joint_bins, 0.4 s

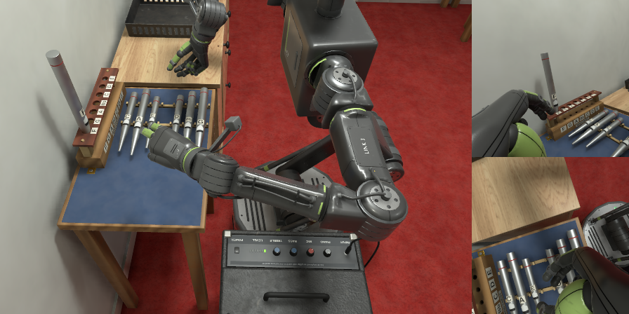R joints 100 27 -88 123 -101 99 65, 433 -70 984, 79 21 -58, -44 -47 -77, 29, tips 15 25 124, 24 69 125, 6 69 125, -10 40 66, -21 39 59. L joints 97 90 -92 112 139 -37 -21, 442 276 1050, 14 -63 -76, -82 36 -45, 69, tips 15 -5 124, 24 -88 126, 6 -89 125, -10 -40 66, -21 -39 60. Torso joints 361. Base. Camera 356 858 1717, -8 -61 -79, -99 11 1

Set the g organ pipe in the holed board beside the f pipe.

107 159 139 151 148 110 158 79 128 128 128 128 128 128 128 128 128 128 128 128 128 128 128 128 128 128 128 128 128 128 183 128 128 128 128 128 128 128 128 128 128 128 128 128 128 128 128 128 128 128
